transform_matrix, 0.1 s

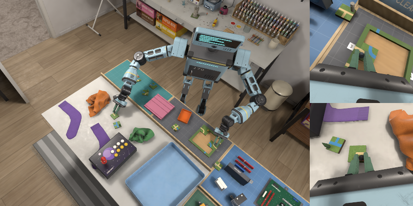R 575 -648 27, 67 -26 -69, -37 -93 0, 15. L 635 215 32, 63 -17 -75, -25 -97 1, 15. Base. Camera 1467 -159 1624, -56 -10 -83, -25 97 5
right matrix: 0.646 -0.366 0.670 0.575 -0.254 -0.931 -0.263 -0.648 0.720 0.000 -0.694 0.027; gripper: 0.015
left matrix: 0.730 -0.254 0.634 0.635 -0.187 -0.967 -0.173 0.215 0.657 0.008 -0.754 0.032; gripper: 0.015
base: 0.000 0.000 0.000

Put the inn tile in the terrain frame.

right matrix: 0.645 -0.366 0.671 0.575 -0.253 -0.930 -0.265 -0.648 0.721 0.001 -0.693 0.027; gripper: 0.000
left matrix: 0.736 -0.254 0.628 0.635 -0.189 -0.967 -0.170 0.215 0.651 0.007 -0.759 0.030; gripper: 0.027
